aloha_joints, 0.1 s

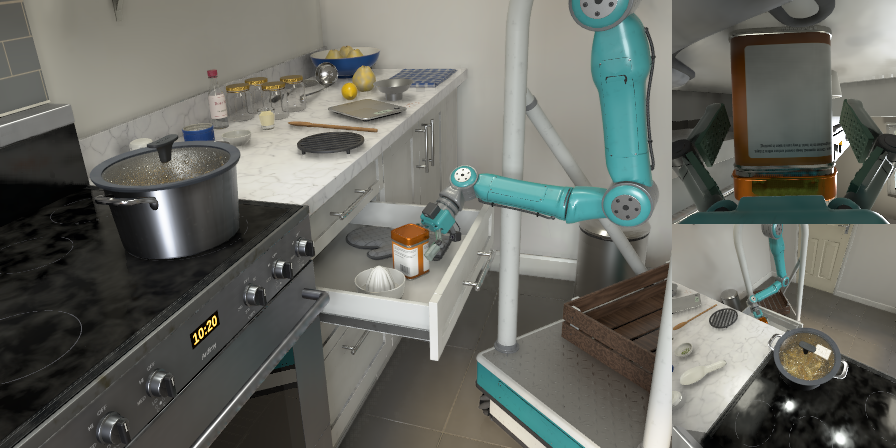R joints 60 -17 111 52 -75 -74, 644 -236 676, 81 12 -58, -15 99 0, 96. Camera 1402 973 1385, -38 -83 -40, -89 45 -8
[1.043, -0.296, 1.941, 0.908, -1.310, -1.286, 1.00]

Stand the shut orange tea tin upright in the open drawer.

[1.043, -0.298, 1.954, 0.906, -1.317, -1.278, 1.00]
